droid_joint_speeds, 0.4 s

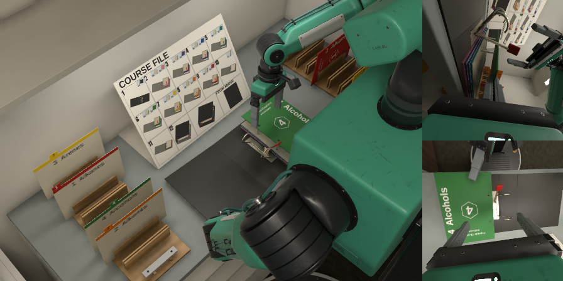R joints 74 52 -103 111 85 -66 53, 458 -216 980, -17 18 -97, -8 98 19, 110. L joints 28 -8 -115 75 -63 -82 19, 341 -247 907, 90 -44 -1, 0 -1 100, 2. Torso joints 836. Base. Camera -86 574 2086, 42 -43 -79, -72 -70 0

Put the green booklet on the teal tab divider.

[0.00, 0.00, 0.00, 0.00, 0.00, 0.00, 0.00, 0.00, 0.00, 0.01, 0.00, 0.01, 0.00, 0.00, -0.02, 1.00, 0.000, 0.000, 0.000, 0.000]
